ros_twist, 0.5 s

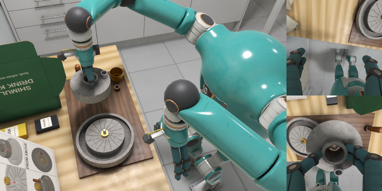R 568 -180 218, -1 -1 -100, -9 -100 1, 48, tips 0 -33 145, 12 32 147, -12 32 147. L 449 181 236, 0 0 -100, 0 -100 0, 126, tips 0 75 145, 12 -74 147, -12 -74 147. Base. Camera 667 445 877, -28 -57 -77, -91 40 4

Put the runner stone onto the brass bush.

right_twist: {linear: {x: 0.004, y: 0.070, z: 0.000}, angular: {x: 0.02, y: 0.00, z: 0.71}}
right_gripper: {position: 0.033}
right_thumb: {thumb_x: 0.000, thumb_y: 0.000, thumb_z: 0.000}
right_index: {index_x: 0.000, index_y: 0.000, index_z: 0.000}
right_middle: {middle_x: 0.000, middle_y: 0.000, middle_z: 0.000}
left_twist: {linear: {x: 0.000, y: 0.000, z: 0.000}, angular: {x: 0.00, y: 0.00, z: 0.00}}
left_gripper: {position: 0.126}
left_thumb: {thumb_x: 0.000, thumb_y: 0.000, thumb_z: 0.000}
left_index: {index_x: 0.000, index_y: 0.000, index_z: 0.000}
left_middle: {middle_x: 0.000, middle_y: 0.000, middle_z: 0.000}
cmd_vel: {linear: {x: 0.000, y: 0.000}, angular: {z: 0.000}}
